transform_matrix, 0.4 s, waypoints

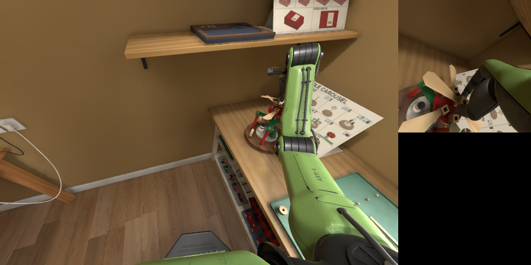R 621 -432 310, -9 -22 -97, 91 -42 1, 6, tips 15 32 124, 15 61 125, 7 44 69, -10 42 61. Base. Camera 129 -8 642, 68 -6 -73, -9 -100 0
matrix: 0.407 0.909 -0.091 0.621 0.883 -0.416 -0.218 -0.432 -0.236 0.009 -0.972 0.310; gripper: 0.006; thumb: 0.015 0.032 0.124; index: 0.015 0.061 0.125; middle: 0.007 0.044 0.069; ring: -0.010 0.042 0.061
base: 0.000 0.000 0.000

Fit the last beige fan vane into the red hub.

matrix: 0.417 0.905 -0.082 0.636 0.885 -0.424 -0.192 -0.431 -0.208 0.008 -0.978 0.298; gripper: 0.000; thumb: 0.016 0.037 0.123; index: 0.016 0.056 0.125; ring: -0.011 0.042 0.061
